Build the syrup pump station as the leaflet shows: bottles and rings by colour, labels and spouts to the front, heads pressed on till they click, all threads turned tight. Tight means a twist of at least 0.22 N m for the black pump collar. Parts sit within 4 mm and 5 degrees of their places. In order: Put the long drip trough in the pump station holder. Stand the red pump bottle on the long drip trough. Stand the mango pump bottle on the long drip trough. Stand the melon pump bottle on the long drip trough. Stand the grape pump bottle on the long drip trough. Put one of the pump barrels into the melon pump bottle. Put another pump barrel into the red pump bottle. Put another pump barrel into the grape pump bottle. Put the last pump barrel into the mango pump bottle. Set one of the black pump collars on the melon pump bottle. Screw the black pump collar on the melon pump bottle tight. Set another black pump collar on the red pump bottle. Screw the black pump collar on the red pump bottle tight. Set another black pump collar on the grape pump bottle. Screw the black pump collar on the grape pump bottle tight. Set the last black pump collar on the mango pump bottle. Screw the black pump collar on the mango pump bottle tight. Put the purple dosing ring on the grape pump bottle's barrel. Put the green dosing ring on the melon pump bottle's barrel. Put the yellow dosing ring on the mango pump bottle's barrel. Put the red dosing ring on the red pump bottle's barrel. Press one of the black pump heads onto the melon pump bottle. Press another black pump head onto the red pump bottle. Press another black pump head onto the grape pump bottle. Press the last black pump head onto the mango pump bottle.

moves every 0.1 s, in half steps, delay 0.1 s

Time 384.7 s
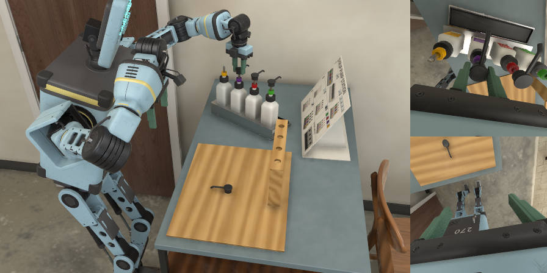C536 R455685530500600500480500402110e430667467 L526730674501600500573499432032e462694715

L500498500
L500490500
L500482500
L500484500
hold
L500500500
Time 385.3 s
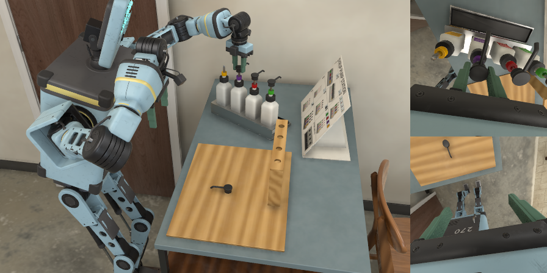C536 R455684531500600500480500402110e430667467 L526727674500600500573500432032e463693714

hold
L500502500
L500508500
L500516500500500500514
L500512500
L500504500
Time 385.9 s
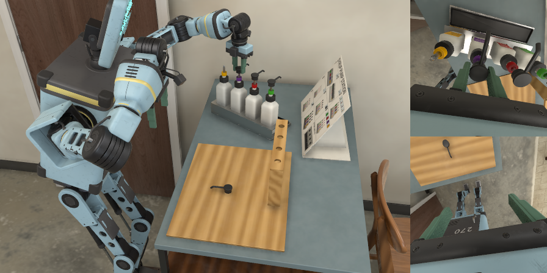C536 R455684531500600500480500402110e430667467 L526729674500600500573500432038e462694714

hold
L500498500
L500484500
L500468497
L497456483500492500500
L492456468500484500508
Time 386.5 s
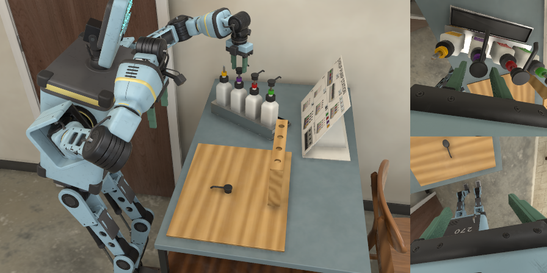C536 R455684531500600500480500402110e430667467 L526726674500600500573500432046e463693714

L488472448500476500500
L485494434500468500500e522488479
L483508427500464500500e518488481
L486518427500462500500e520494478
L489526427500462500500e526506475
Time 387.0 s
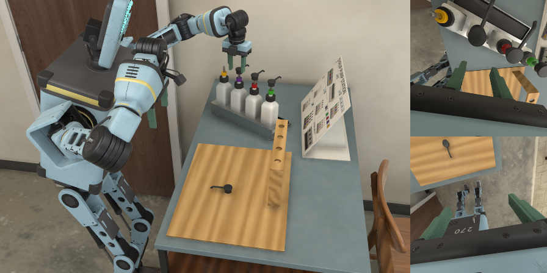C536 R455685531500600500480500402110e430667467 L522721659500600500588500452050e467690709

L490534425499464501500e529510472
L492536427499464501500
L494536427499462499500
L493544428500464500500
L494542427500464500500
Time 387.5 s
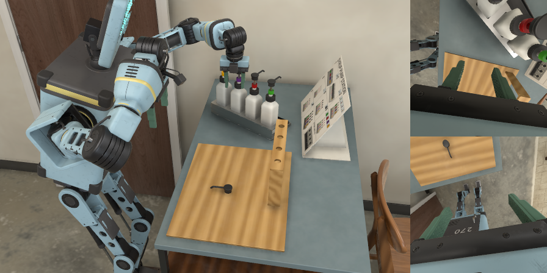C536 R455684531500600500480500402110e430667467 L519730639500600500599500486054e475691701

L494542427499464499500
L492542427499464499500
L492540427499462499500
L493538425497462500500e526508451
L494540427499464501500
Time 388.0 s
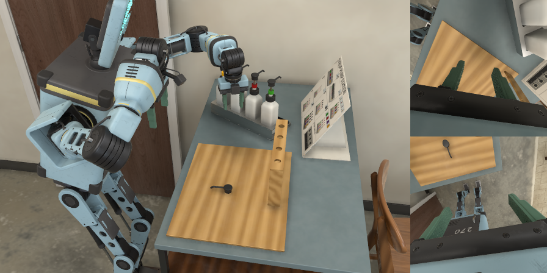C536 R455685531500600500480500402110e430667467 L516741619500600500598499521054e483695688

L492538427500464500500
L492540427500464500500
L492540427499464499500
L493540425499462499500
L493540425500462500500
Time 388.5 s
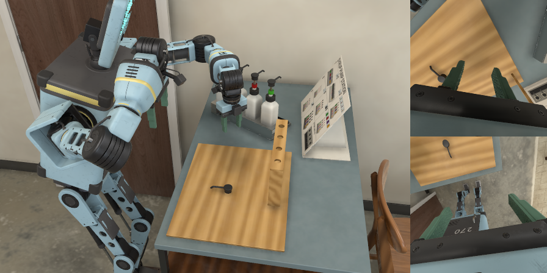C536 R455685531500600500480500402110e430667467 L513752598500600500585500553054e490699672

L493540425500464500500
L493542425499464499500
L492542427499464499500
L492540427500464500500
L493540425500464500500
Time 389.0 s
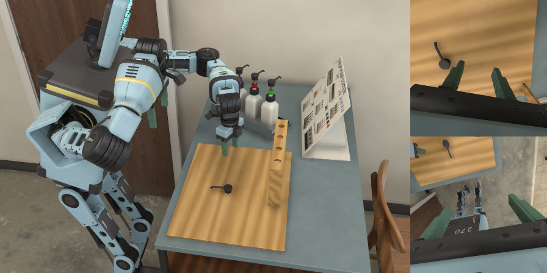C536 R455685531500600500480500402110e430667467 L511764578500600500561500580054e492706653

L491542424499464499500
L490542425499464499500
L493538428499466499500
L495530444500472500500
L496522461500480500500
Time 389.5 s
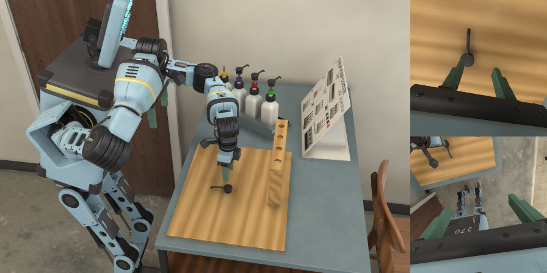C536 R455685531500600500480500402110e430667467 L508775557500600500530500595054e489712632

L498512482
L500504494499498499500
hold
hold
L502510504
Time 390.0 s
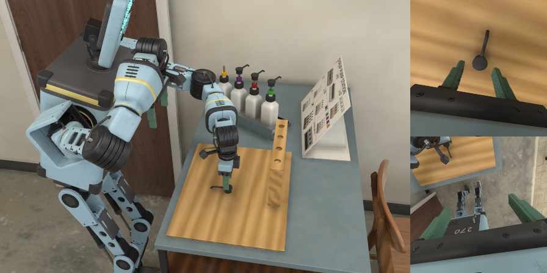C536 R455684531500600500480500402110e430667467 L507778552500600500521500598054e487714626

L502522504
L502536504
L500542500
L500536500
L500524500
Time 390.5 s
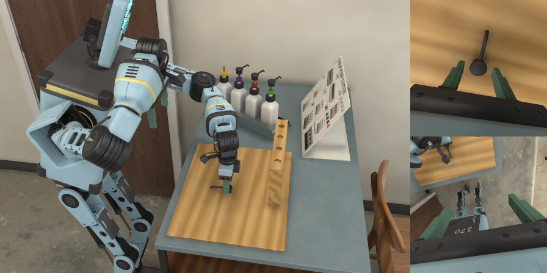C536 R455685531500600500480500402110e430667467 L508785552500600500521500598054e487718626

L500512500
hold
hold
L500500500500500500460
L500500500500500500460
L500500500500500500460
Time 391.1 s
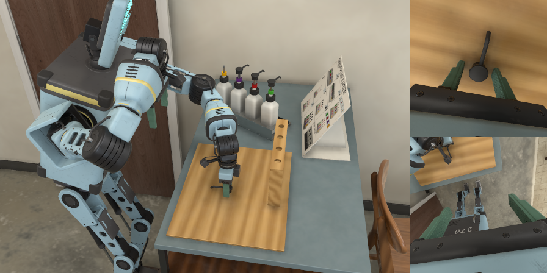C536 R455685531500600500480500402110e430667467 L508788552500600500521500598053e486719625

L500500500500500500462
hold
hold
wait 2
L500484500
L500466506
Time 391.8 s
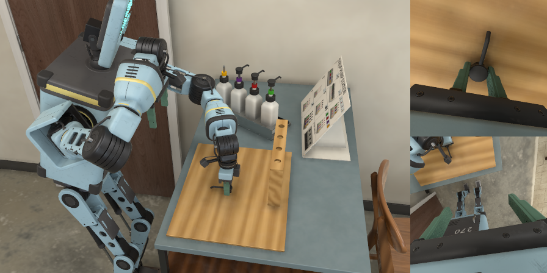C536 R455685531500600500480500402110e430667467 L508788552500600500521500598032e486719625

L501450525500510500500
L498444547500520500500
L498446567500530500500e520462573
L497452579501536501500
L499456584501536501500
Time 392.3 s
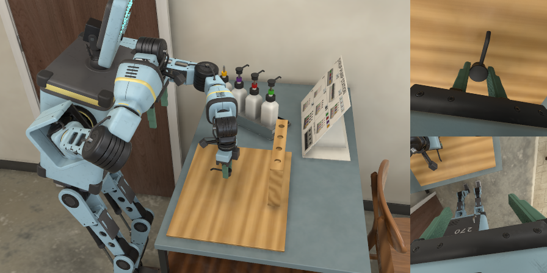C536 R455684531500600500480500402110e430667467 L508774564501600500538500593032e490712637

L497460582501536501500
L497460582501538501500
L498460585501538501500
L498460585501536501500
L498456585500536500500
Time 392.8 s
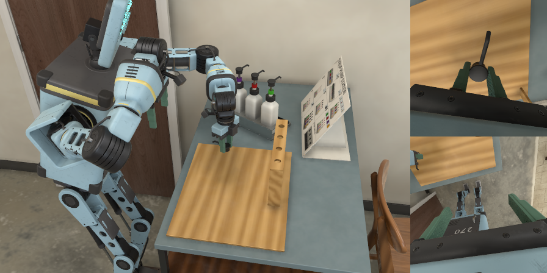C536 R455685531500600500480500402110e430667467 L508763587501600500568500574032e491705661

L496456584500536500500
L499458584501536501500
L499460584501536501500
L499460584501536501500
L498460585501536501500
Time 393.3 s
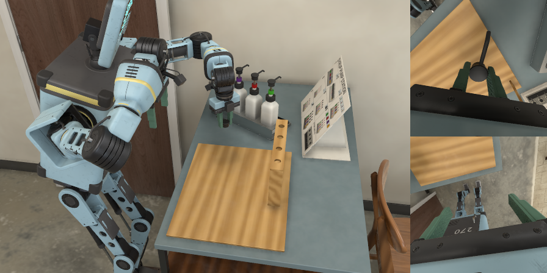C536 R455685531500600500480500402110e430667467 L508751610501600500589500546032e486699683

L499460584500536500500e460480567
L497460582503536500500e458480562
L496460584503536500500e457486558
L496460584501538501500e455488554
L497460582501538501500
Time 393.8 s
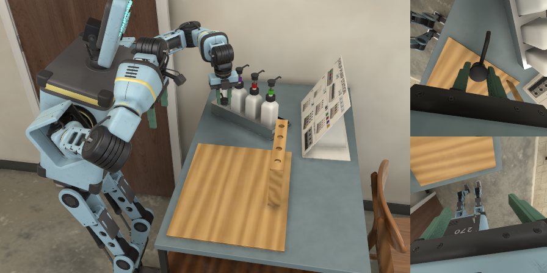C536 R455685531500600500480500402110e430667467 L507740634501600500599499513032e475695701

L497458582500536500500
L496460584500536500500
L496460584501536501500
L498462585503536500500
L500466585503536500500
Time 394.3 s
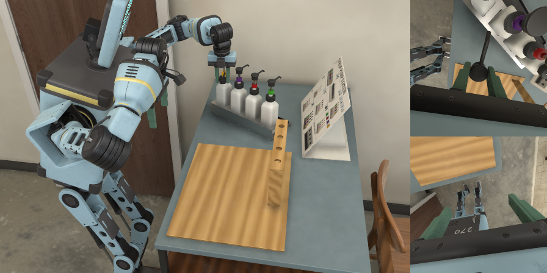C536 R455685531500600500480500402110e430667467 L507729657500600500597500477032e462693715

L503472588501538501500
L505478589500538500500
L506482590500536500500
L508490592501536501500
L510502586501534501500
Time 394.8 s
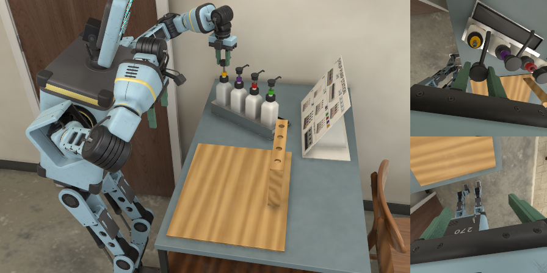C536 R455685531500600500480500402110e430667467 L509722682500600499584499445032e450694723

L508514562500524500500
L504520537500514500500
L501514514
L500504503501502499500
hold
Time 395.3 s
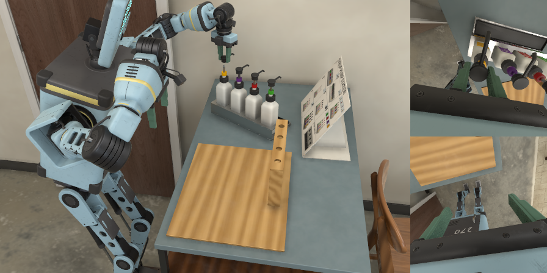C536 R455685531500600500480500402110e430667467 L511725694500600499574500432032e445696726

hold
L500502489
L498502476
L498502476
L499502480
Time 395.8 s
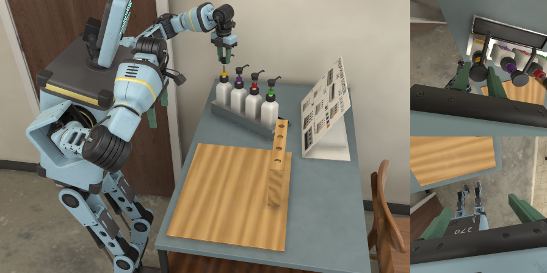C536 R455685531500600500480500402110e430667467 L510725690500600500573500432032e445696726

L500506489
L500508497
L499512501
L499514501
L500510500
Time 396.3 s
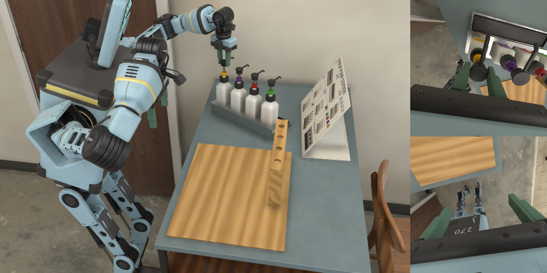C536 R455685531500600500480500402110e430667467 L510728689500600500573500432032e446696725

hold
L500502500501500501500
hold
hold
L500508500
L501514499
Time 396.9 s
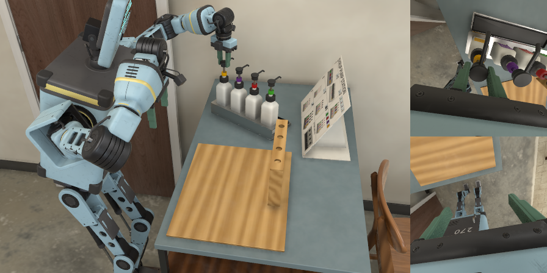C536 R455685531500600500480500402110e430667467 L510728689500600500573500432032e446696725

L500518500
L501522501
hold
hold
L500506500
